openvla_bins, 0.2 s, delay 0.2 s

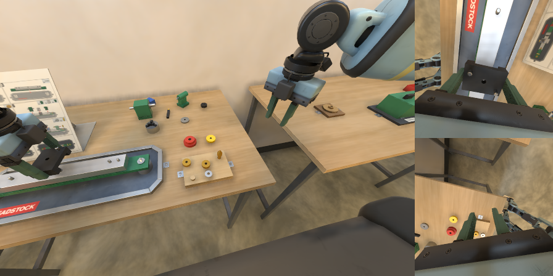R 200 -59 404, -1 69 73, 64 56 -52, 37. L -432 63 384, 0 68 73, -22 -71 66, 80. Base. Head -13 46. Camera 441, 0 -69 -72

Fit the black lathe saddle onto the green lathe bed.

128 128 128 128 128 128 85 128 129 129 128 128 128 162 128 128 128 128 128
